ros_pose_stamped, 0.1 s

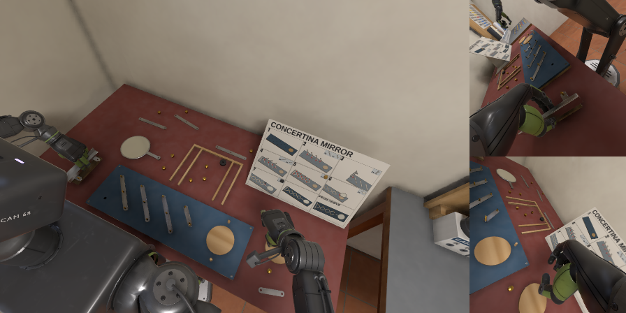R 290 -353 160, 0 1 -100, 81 58 1, 10, tips 18 29 106, 18 65 108, 6 43 74, -10 40 66, -21 39 60. L 253 413 41, 1 1 -100, 0 100 1, 15, tips 15 -31 125, 24 -61 126, 6 -61 125, -10 -41 57, -22 -41 52. Base. Camera 77 -300 838, 52 18 -84, 41 -91 6
right_pose: {position: {x: 0.2896, y: -0.3533, z: 0.1597}, orientation: {x: 0.457, y: 0.889, z: 0.004, w: 0.000}}
right_gripper: {position: 0.0103}
right_thumb: {thumb_x: 0.0175, thumb_y: 0.0288, thumb_z: 0.1065}
right_index: {index_x: 0.0177, index_y: 0.0650, index_z: 0.1079}
right_middle: {middle_x: 0.0064, middle_y: 0.0432, middle_z: 0.0741}
right_ring: {ring_x: -0.0099, ring_y: 0.0404, ring_z: 0.0658}
right_little: {little_x: -0.0213, little_y: 0.0393, little_z: 0.0596}
left_pose: {position: {x: 0.2534, y: 0.4133, z: 0.0412}, orientation: {x: 0.001, y: 1.000, z: 0.003, w: 0.004}}
left_gripper: {position: 0.0147}
left_thumb: {thumb_x: 0.0152, thumb_y: -0.0313, thumb_z: 0.1245}
left_index: {index_x: 0.0240, index_y: -0.0607, index_z: 0.1258}
left_middle: {middle_x: 0.0063, middle_y: -0.0613, middle_z: 0.1253}
left_ring: {ring_x: -0.0097, ring_y: -0.0410, ring_z: 0.0574}
left_little: {little_x: -0.0216, little_y: -0.0408, little_z: 0.0517}
base: {forward: 0.0000, left: 0.0000, turn_left: 0.000}

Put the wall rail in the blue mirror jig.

right_pose: {position: {x: 0.2895, y: -0.3534, z: 0.1597}, orientation: {x: 0.457, y: 0.889, z: 0.004, w: 0.000}}
right_gripper: {position: 0.0104}
right_thumb: {thumb_x: 0.0175, thumb_y: 0.0287, thumb_z: 0.1065}
right_index: {index_x: 0.0177, index_y: 0.0649, index_z: 0.1078}
right_middle: {middle_x: 0.0064, middle_y: 0.0433, middle_z: 0.0742}
right_little: {little_x: -0.0211, little_y: 0.0394, little_z: 0.0597}
left_pose: {position: {x: 0.2514, y: 0.4011, z: 0.0694}, orientation: {x: 0.001, y: 1.000, z: 0.003, w: 0.004}}
left_gripper: {position: 0.0005}
left_thumb: {thumb_x: 0.0163, thumb_y: -0.0422, thumb_z: 0.1217}
left_index: {index_x: 0.0229, index_y: -0.0544, index_z: 0.1240}
left_middle: {middle_x: 0.0055, middle_y: -0.0561, middle_z: 0.1234}
left_ring: {ring_x: -0.0097, ring_y: -0.0413, ring_z: 0.0569}
left_little: {little_x: -0.0213, little_y: -0.0410, little_z: 0.0512}
